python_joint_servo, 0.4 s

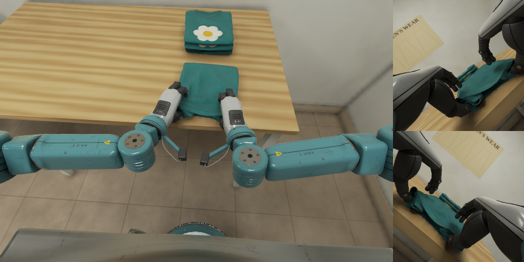R joints 67 31 -102 123 -27 -91 100, 498 -58 834, 63 10 -77, 78 4 63, 46, tips 15 17 125, 21 77 125, 4 77 125. L joints 58 39 -89 124 -30 -71 91, 512 66 839, 61 -19 -77, -75 15 -64, 45, tips 15 -17 124, 21 -77 125, 4 -77 125. Torso joints 229. Base. Camera 168 3 1267, 51 2 -86, 5 -100 0
right.servo_j([1.177, 0.537, -1.781, 2.151, -0.466, -1.583, 1.746])
right.gripper.move(0.046)
right.move_thumb(0.015, 0.017, 0.125)
right.move_index(0.021, 0.077, 0.125)
right.move_middle(0.004, 0.077, 0.125)
left.servo_j([1.008, 0.678, -1.546, 2.159, -0.517, -1.242, 1.596])
left.gripper.move(0.045)
left.move_thumb(0.015, -0.017, 0.124)
left.move_index(0.021, -0.077, 0.125)
left.move_middle(0.004, -0.077, 0.125)
torso.move(0.229)
base.move(0.000, 0.000, 0.000)

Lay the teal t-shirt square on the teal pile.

right.servo_j([1.185, 0.542, -1.769, 2.138, -0.453, -1.560, 1.746])
right.move_thumb(0.015, 0.016, 0.125)
left.servo_j([1.017, 0.672, -1.537, 2.144, -0.492, -1.229, 1.592])
